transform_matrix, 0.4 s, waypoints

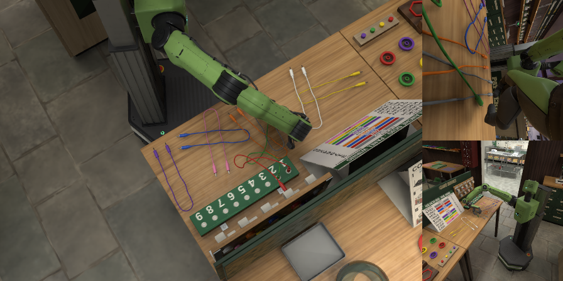R 411 -368 856, 17 67 -72, -92 37 13, 8, tips 18 30 107, 18 64 108, 6 43 74, -10 40 66. Base. Camera 224 -1132 2512, -2 36 -93, 100 -8 -6
matrix: -0.355 -0.919 0.171 0.411 -0.641 0.372 0.671 -0.368 -0.680 0.128 -0.722 0.856; gripper: 0.008; thumb: 0.018 0.030 0.107; index: 0.018 0.064 0.108; middle: 0.006 0.043 0.074; ring: -0.010 0.040 0.066
base: 0.000 0.000 0.000

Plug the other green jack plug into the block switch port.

matrix: -0.179 -0.961 0.209 0.409 -0.604 0.276 0.748 -0.369 -0.777 0.008 -0.630 0.829; index: 0.018 0.064 0.107; middle: 0.006 0.044 0.074
